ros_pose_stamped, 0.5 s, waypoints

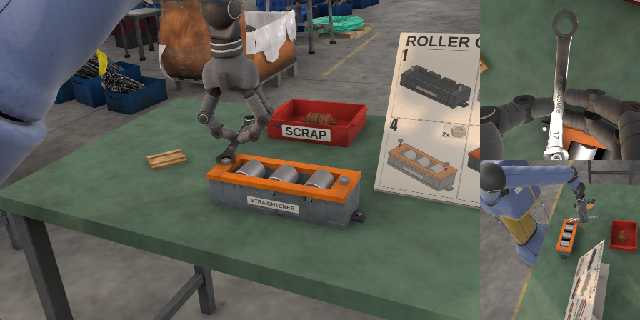R 702 -50 929, 6 1 -100, 48 -88 2, 10, tips 0 -18 160, 15 14 161, -15 14 161. Base. Camera 63 -713 1306, 63 65 -42, 69 -72 -8
pose: {position: {x: 0.7020, y: -0.0504, z: 0.9293}, orientation: {x: 0.969, y: 0.245, z: 0.033, w: 0.001}}
gripper: {position: 0.0098}
thumb: {thumb_x: 0.0000, thumb_y: -0.0184, thumb_z: 0.1600}
index: {index_x: 0.0152, index_y: 0.0140, index_z: 0.1607}
middle: {middle_x: -0.0152, middle_y: 0.0138, middle_z: 0.1607}
base: {forward: 0.0000, left: 0.0000, turn_left: 0.000}

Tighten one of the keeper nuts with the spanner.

pose: {position: {x: 0.7120, y: -0.0775, z: 0.9295}, orientation: {x: 0.994, y: 0.103, z: 0.032, w: -0.017}}
gripper: {position: 0.0000}
thumb: {thumb_x: 0.0000, thumb_y: -0.0104, thumb_z: 0.1552}
index: {index_x: 0.0152, index_y: 0.0082, index_z: 0.1575}
middle: {middle_x: -0.0152, middle_y: 0.0077, middle_z: 0.1578}
